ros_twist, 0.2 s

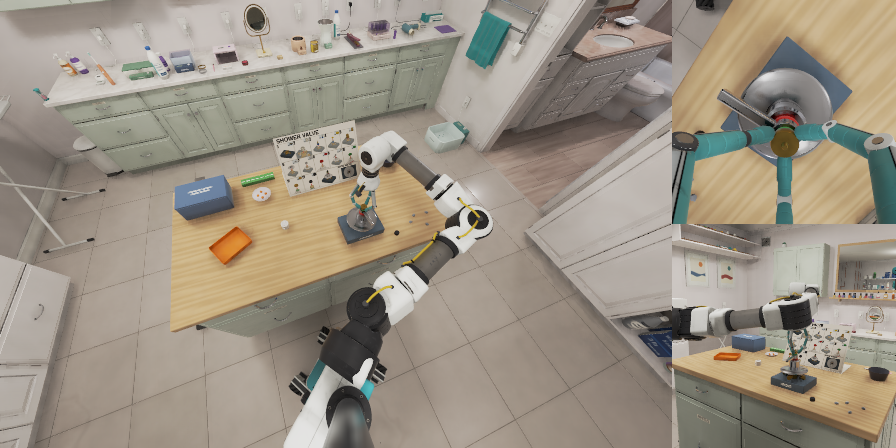R 249 -617 1056, 0 0 -100, 86 -51 0, 23, tips 0 -17 199, 16 9 199, -16 10 199. Base. Head -59 58. Camera 55 -71 1838, 27 -45 -85, -85 -52 0

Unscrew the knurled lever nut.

twist: {linear: {x: 0.004, y: 0.002, z: 0.000}, angular: {x: 0.00, y: 0.00, z: -1.12}}
gripper: {position: 0.023}
thumb: {thumb_x: 0.000, thumb_y: -0.041, thumb_z: 0.010}
index: {index_x: 0.061, index_y: 0.030, index_z: 0.020}
middle: {middle_x: -0.061, middle_y: 0.030, middle_z: 0.020}
cmd_vel: {linear: {x: 0.000, y: 0.000}, angular: {z: 0.00}}
head: {pan: 0.00, tilt: 0.00}
